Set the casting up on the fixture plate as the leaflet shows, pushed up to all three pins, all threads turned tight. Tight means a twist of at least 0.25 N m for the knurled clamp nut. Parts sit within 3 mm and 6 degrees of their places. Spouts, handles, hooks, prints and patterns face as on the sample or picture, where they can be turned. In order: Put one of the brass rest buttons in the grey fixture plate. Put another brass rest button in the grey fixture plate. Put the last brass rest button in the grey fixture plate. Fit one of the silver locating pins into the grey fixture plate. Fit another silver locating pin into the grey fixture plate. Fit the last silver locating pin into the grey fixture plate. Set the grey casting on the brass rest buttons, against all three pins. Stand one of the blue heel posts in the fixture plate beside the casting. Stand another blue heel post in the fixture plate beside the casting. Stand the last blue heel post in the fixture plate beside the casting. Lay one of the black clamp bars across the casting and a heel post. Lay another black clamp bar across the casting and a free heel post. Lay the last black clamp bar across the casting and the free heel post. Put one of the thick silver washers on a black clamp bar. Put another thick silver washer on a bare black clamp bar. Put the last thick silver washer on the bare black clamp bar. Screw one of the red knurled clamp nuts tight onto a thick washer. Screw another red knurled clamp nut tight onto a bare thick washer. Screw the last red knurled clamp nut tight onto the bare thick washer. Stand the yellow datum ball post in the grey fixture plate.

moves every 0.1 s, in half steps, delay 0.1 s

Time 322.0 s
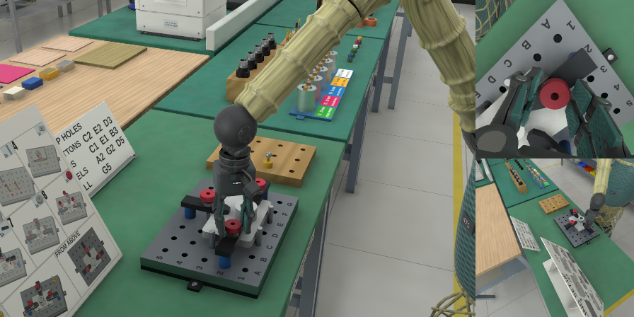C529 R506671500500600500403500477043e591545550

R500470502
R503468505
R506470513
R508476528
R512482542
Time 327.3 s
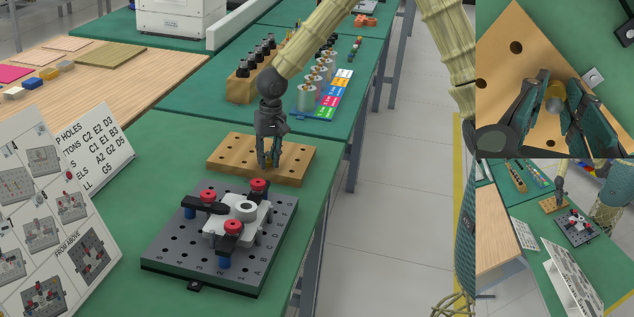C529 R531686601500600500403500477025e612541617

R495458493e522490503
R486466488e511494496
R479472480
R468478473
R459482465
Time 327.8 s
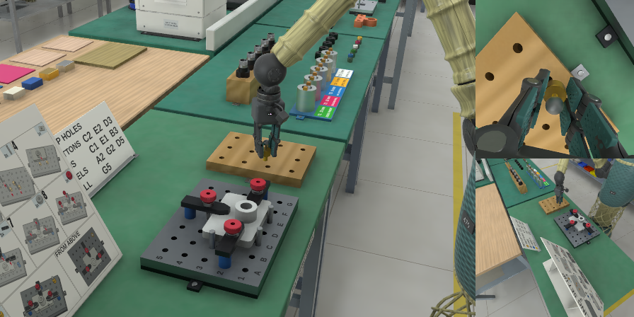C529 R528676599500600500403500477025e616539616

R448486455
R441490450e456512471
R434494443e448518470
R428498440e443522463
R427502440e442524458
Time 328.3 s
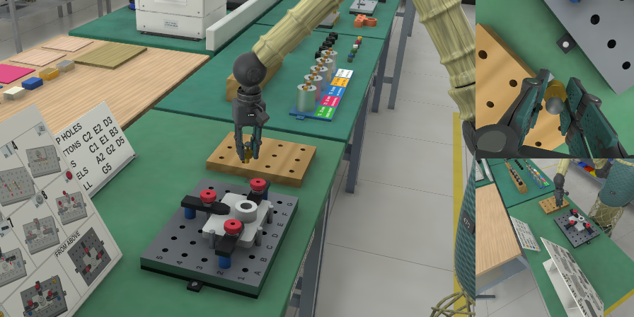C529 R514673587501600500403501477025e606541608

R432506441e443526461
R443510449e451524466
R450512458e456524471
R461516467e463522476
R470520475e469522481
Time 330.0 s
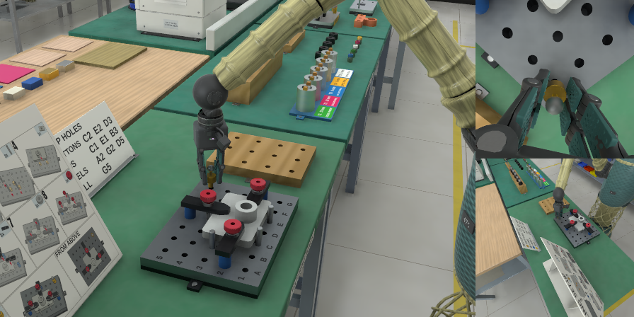C529 R491681568500600500403500477025e585552594

R502510500
R500510500
R500512500
R500510500
R500508500
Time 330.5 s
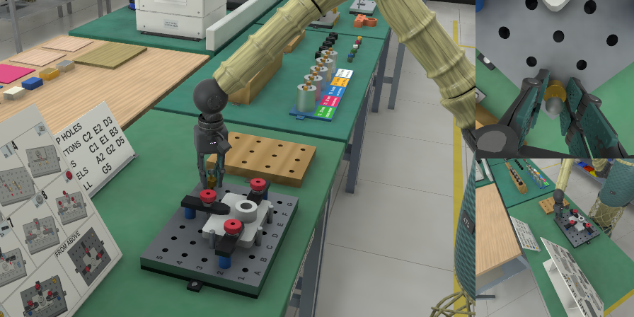C529 R492684568500600500403500477025e584553594

R500508500
R500510500
R500510500
R500506500
hold
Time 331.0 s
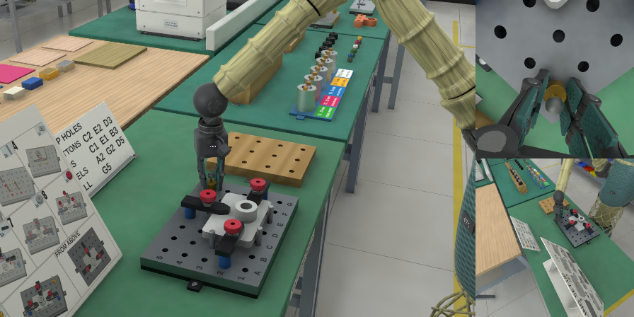C529 R492686568500600500403500477025e583554594

hold
R500500500500500500511
R500498500
hold
hold
R500492498
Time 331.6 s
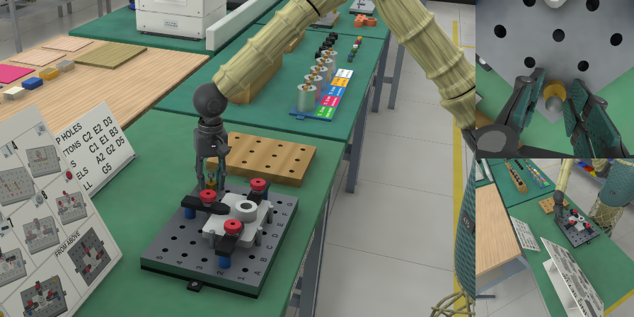C529 R491686568500600500403500477036e583554594

R500484500
R500466500
R500448500500500500540e523482508
R500426498500500500540e531474509
R500414500500500500540e536470506
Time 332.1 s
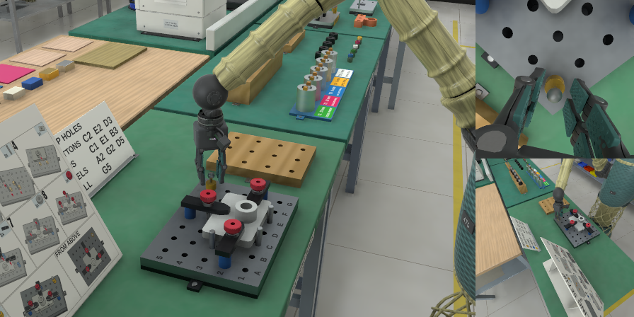C529 R491679568500600500403500477038e586551594

R502414498500498500540e536472504
R505426497502498500533e532476503
R508440499
R516452501
R526462500
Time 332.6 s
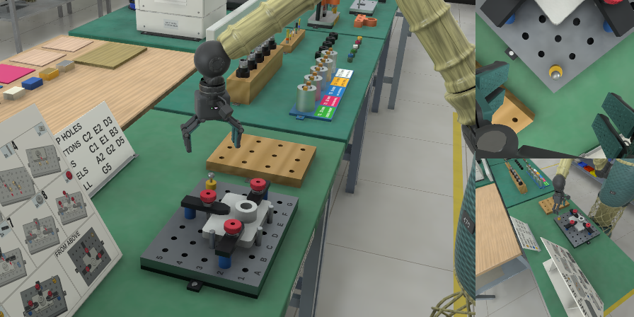C529 R492659568499600500403500477112e595544595

R535466499
R543472499
R547476497
R543484499e535484512
R533488499
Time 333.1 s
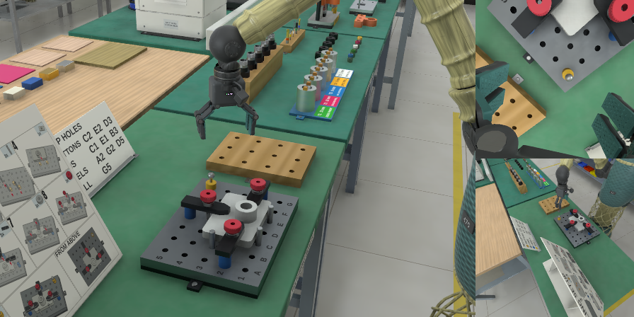C529 R502650568499600500403499477112e606537596

R516494501
hold
hold
hold
hold
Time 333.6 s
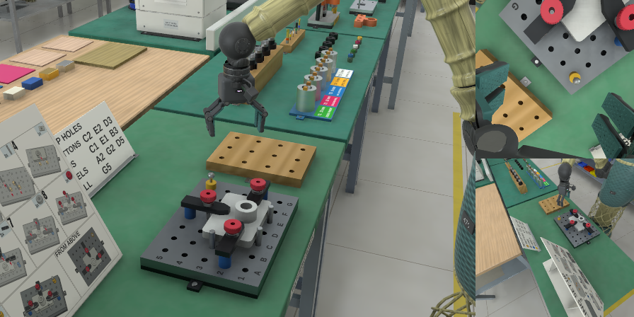C529 R506649568500600500403500477112e609536598

hold
R500500498
hold
hold
hold
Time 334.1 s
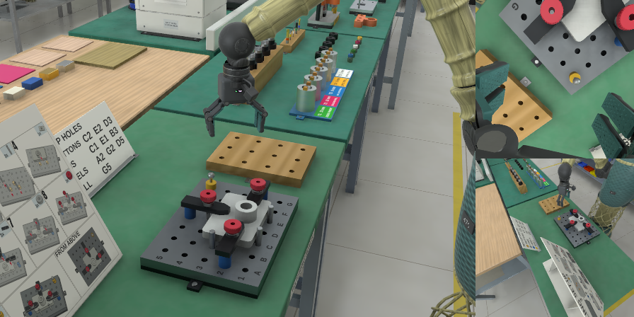C529 R506649568500600500403500477112e609536598

hold
hold
hold
hold
hold
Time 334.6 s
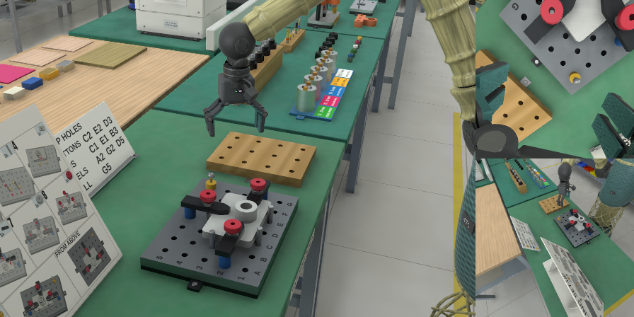C529 R506649568500600500403500477112e609536598

done
